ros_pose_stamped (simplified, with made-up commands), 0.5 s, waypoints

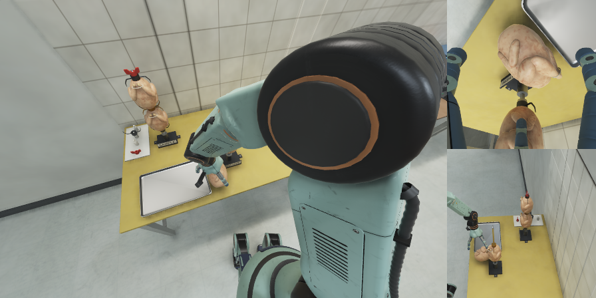R 343 245 157, 22 -13 -97, 81 57 11, 142, tips 0 -82 147, 71 41 147, -71 41 147. Base. Head 0 56. Camera 46 210 754, 56 0 -83, 0 -100 0
pose: {position: {x: 0.3431, y: 0.2452, z: 0.1566}, orientation: {x: 0.462, y: 0.877, z: -0.008, w: 0.130}}
gripper: {position: 0.1421}
thumb: {thumb_x: 0.0000, thumb_y: -0.0822, thumb_z: 0.1465}
index: {index_x: 0.0708, index_y: 0.0407, index_z: 0.1469}
middle: {middle_x: -0.0709, middle_y: 0.0407, middle_z: 0.1470}
base: {forward: 0.0000, left: 0.0000, turn_left: 0.000}
head: {pan: 0.000, tilt: 0.977}

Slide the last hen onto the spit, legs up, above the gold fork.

pose: {position: {x: 0.3464, y: 0.2433, z: 0.1401}, orientation: {x: 0.462, y: 0.877, z: -0.007, w: 0.130}}
thumb: {thumb_x: 0.0000, thumb_y: -0.0818, thumb_z: 0.1467}
index: {index_x: 0.0708, index_y: 0.0406, index_z: 0.1469}
middle: {middle_x: -0.0709, middle_y: 0.0412, middle_z: 0.1468}
base: {forward: -0.0001, left: 0.0001, turn_left: 0.000}
